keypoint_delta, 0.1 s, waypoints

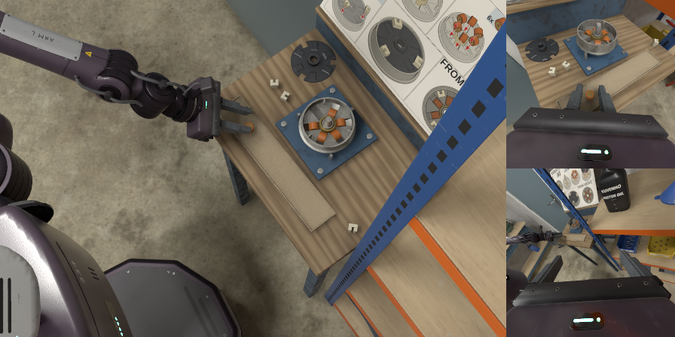R 106 975 -168, 14 51 85, 81 43 -39, 110. L -73 1237 455, 77 64 0, 0 0 -100, 29. Base. Camera 1291, -4 96 28, 100 4 0

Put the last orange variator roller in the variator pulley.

R500500499500500500500500500 L502499498499501497498501506 B500500500
